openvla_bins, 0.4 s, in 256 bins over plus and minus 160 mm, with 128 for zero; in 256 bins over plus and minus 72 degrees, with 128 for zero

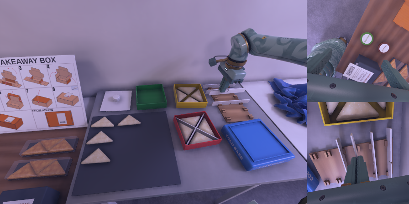R 313 -59 623, 0 70 72, -13 -71 69, 2. L -463 270 178, 1 70 71, -35 -66 66, 110. Base. Head -21 46. Camera 471, 0 -70 -71

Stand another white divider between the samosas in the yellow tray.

65 122 114 127 105 105 0 128 128 128 128 128 128 255 128 128 128 128 128
